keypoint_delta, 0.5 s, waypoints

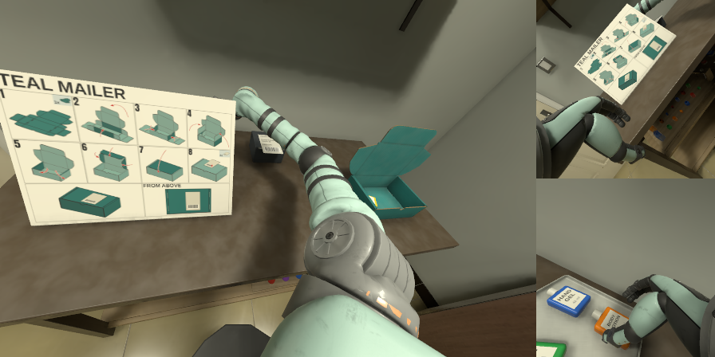R -129 383 641, -46 88 -9, -19 0 98, 58, tips 13 4 104, 18 74 105, 4 74 105. L -355 350 -49, -1 99 16, 6 16 -99, 44, tips 13 -11 105, 18 -68 105, 3 -68 106. Base. Head -54 35. Camera 448, 16 69 71, 98 -22 0

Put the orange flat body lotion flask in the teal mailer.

R501543500501502498499501506t500499500i500500500m500500500 L499500500501502496500500505t500500500i500500500m500500500 B500500500 E500500
